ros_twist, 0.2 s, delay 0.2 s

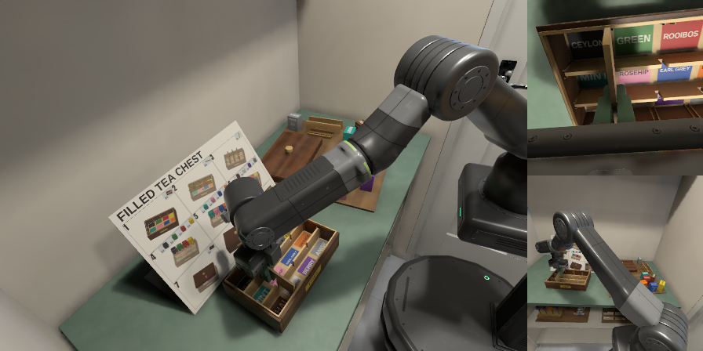R 561 456 69, -11 3 -99, -18 -98 -1, 4. Base. Camera 348 755 667, 41 -65 -64, -89 -45 -11

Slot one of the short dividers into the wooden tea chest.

twist: {linear: {x: -0.007, y: 0.004, z: -0.020}, angular: {x: -0.03, y: -0.13, z: 0.00}}
gripper: {position: 0.000}
cmd_vel: {linear: {x: 0.000, y: 0.000}, angular: {z: 0.00}}
